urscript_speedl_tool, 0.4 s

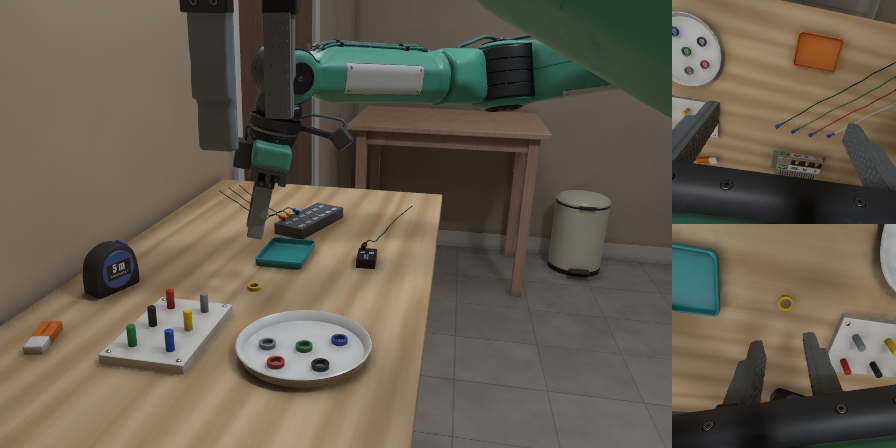R -107 272 785, -21 98 -4, 15 0 -99, 34. L -53 60 395, 0 100 0, -20 0 -98, 110. Camera 367, 1 32 95, 100 -2 0

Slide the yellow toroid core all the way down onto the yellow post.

speedl(in_tool([-0.001, 0.008, 0.070, 0.00, -0.02, -0.03]), a=5) # right
rq_move(177) # right
speedl(in_tool([0.000, 0.000, 0.000, 0.00, 0.00, 0.00]), a=5) # left
rq_move(0) # left
